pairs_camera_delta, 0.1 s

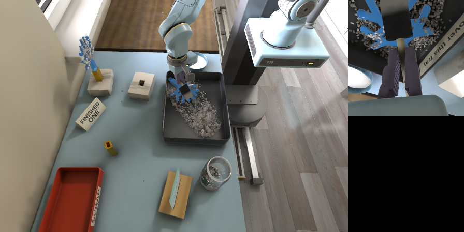R 19 -137 720, 7 60 80, -79 52 -32, 9. Base. Camera 614, 1 -51 -86

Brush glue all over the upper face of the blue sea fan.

position x=-4 y=-6 z=+3 rotation rx=+0.5 ry=-0.3 rz=+0.2 grip=-9
